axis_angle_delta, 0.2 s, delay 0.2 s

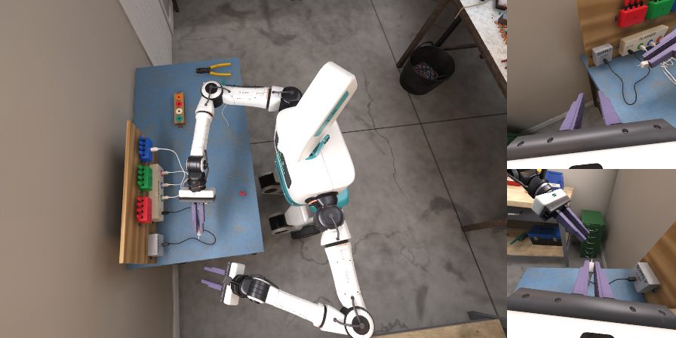R 510 154 927, 20 81 -54, 97 -24 0, 12. L 512 324 896, 70 -31 -64, -40 -92 0, 34. Base. Camera 317 332 1949, -6 -34 -94, -97 22 -2

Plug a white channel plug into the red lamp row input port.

right position: 2.1 -2.0 1.3; rotation: 0.15 -0.05 -0.99 17.2; gripper: 0.0
left position: 0.0 0.0 0.0
base: 0.0 0.0 0.0
